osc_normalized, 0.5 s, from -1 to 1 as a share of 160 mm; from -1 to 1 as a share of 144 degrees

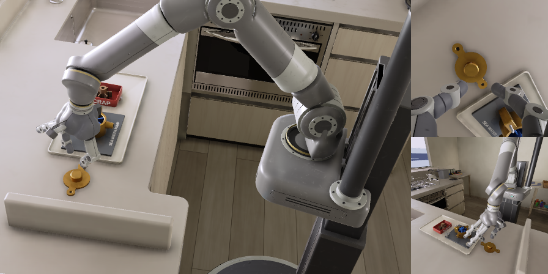R 649 167 82, 11 -3 -99, 90 -43 12, 38, tips 0 -32 176, 30 124 158, 0 30 178, -30 124 157. Camera 110 1155 1150, 15 -74 -66, -95 -29 11

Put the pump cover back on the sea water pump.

[-0.016, 0.091, -0.127, 0.004, 0.039, 0.087, 0.49, 0.000, 0.000, 0.000, 0.000, -0.008, 0.004, 0.000, 0.000, 0.000, 0.000, 0.000, 0.000]
